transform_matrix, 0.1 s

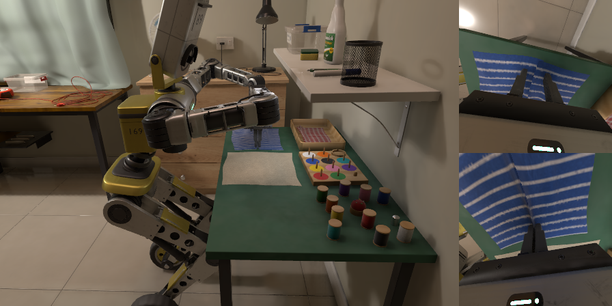R 351 111 733, 0 0 -100, 100 -6 0, 2. L 361 299 733, 1 0 -100, 100 -6 1, 34. Base. Camera 246 -1012 1212, -1 91 -42, 100 0 -3
right matrix: 0.055 0.998 0.002 0.351 0.998 -0.055 -0.002 0.111 -0.002 0.003 -1.000 0.733; gripper: 0.002
left matrix: 0.056 0.998 0.007 0.361 0.998 -0.056 0.001 0.299 0.001 0.007 -1.000 0.733; gripper: 0.034
base: 0.000 0.000 0.000

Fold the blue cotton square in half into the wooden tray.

right matrix: 0.057 0.998 0.003 0.352 0.998 -0.057 -0.005 0.111 -0.005 0.003 -1.000 0.730; gripper: 0.000
left matrix: 0.057 0.998 0.007 0.362 0.998 -0.057 -0.001 0.299 0.000 0.007 -1.000 0.729; gripper: 0.040
